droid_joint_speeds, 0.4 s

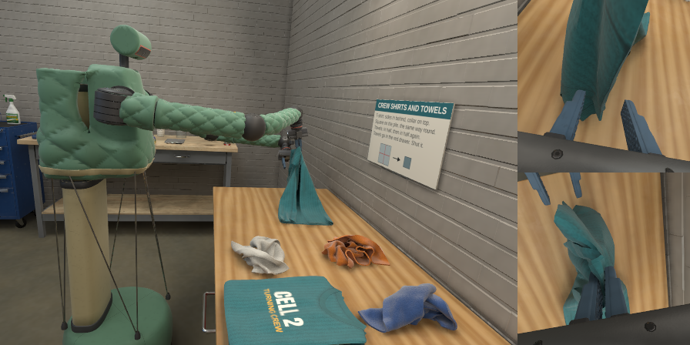R joints 84 -2 -78 58 -112 90 -32, 959 217 1091, 21 0 -98, 98 -1 21, 6. L joints 62 44 -61 66 120 -76 -82, 938 329 960, 0 -79 -61, -100 1 0, 45. Torso joints 755. Base. Camera 444 -1503 1387, 16 96 -24, 99 -15 7

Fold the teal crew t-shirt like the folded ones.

[0.00, 0.00, 0.00, 0.00, 0.00, 0.00, 0.00, 0.96, -0.02, -0.06, -0.06, 0.04, -0.01, 0.12, 0.03, 0.59, 0.001, 0.000, 0.000, 0.000]
